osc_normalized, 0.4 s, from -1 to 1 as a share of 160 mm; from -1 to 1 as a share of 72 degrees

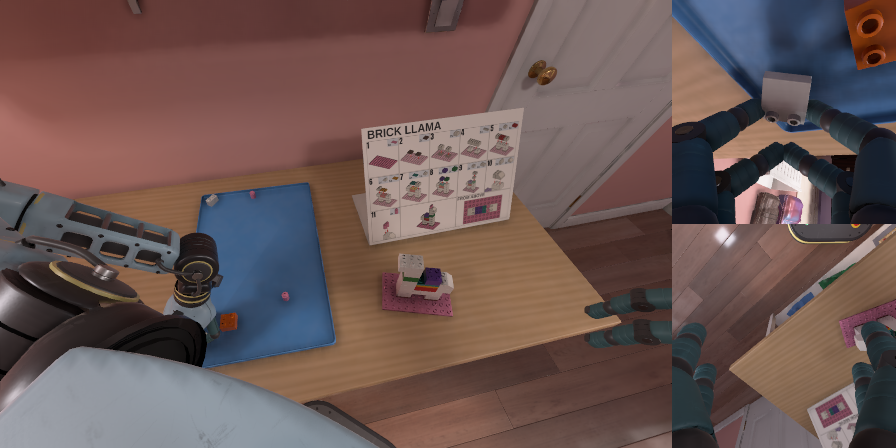R 358 -238 320, 0 0 -100, 0 100 0, 112, tips 19 -66 131, 19 66 131, -19 66 131, -19 -66 131. L 118 381 42, -49 9 -87, 15 -97 -19, 25, tips 18 21 130, 19 -21 130, -19 -5 125, -19 5 125. Base. Camera 118 37 644, 54 30 -79, 48 -88 0

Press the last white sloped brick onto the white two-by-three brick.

[-0.001, -0.002, 0.000, 0.000, 0.000, 0.000, -1.00, 0.000, 0.000, 0.000, 0.000, 0.000, 0.000, 0.000, 0.000, 0.000, 0.000, 0.000, 0.000, 0.395, -0.440, 0.300, 0.029, -0.089, 0.264, 0.82, 0.006, -0.018, -0.014, 0.000, 0.024, -0.030, 0.000, 0.022, -0.022, 0.000, -0.022, -0.022, 0.000, 0.000, 0.000]
